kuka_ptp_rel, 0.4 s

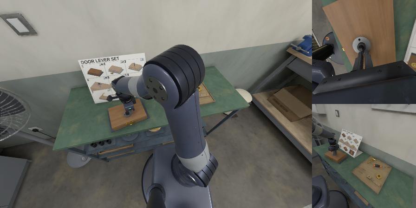R joints -49 34 89 2 59 112, 343 337 874, -3 0 -100, 89 45 -3, 8. Torso joints 428. Camera 12 158 1443, 57 3 -82, 6 -100 0

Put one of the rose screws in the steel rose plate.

PTP_REL {A1 0.08, A2 -0.07, A3 -0.07, A4 0.00, A5 0.20, A6 -0.09}
GRIP(18.0)
